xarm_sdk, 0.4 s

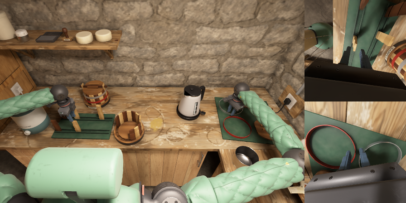R 681 -775 982, 0 0 -100, 95 31 0, 26. L 621 288 1061, 0 0 -100, 100 -9 0, 28. Base. Camera -91 -176 1873, 71 -4 -70, -5 -100 0
right.set_servo_cartesian([680.7, -775.0, 981.9, -180.0, 0.2, 108.2])
right.set_gripper_position(201)
left.set_servo_cartesian([621.0, 287.9, 1061.3, 179.8, 0.0, 85.1])
left.set_gripper_position(219)
base.move(0.0, 0.0, 0.0)

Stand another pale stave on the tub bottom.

right.set_servo_cartesian([680.6, -774.9, 982.1, -180.0, 0.2, 108.2])
left.set_servo_cartesian([621.2, 287.8, 1030.4, 180.3, 0.1, 85.1])
left.set_gripper_position(157)
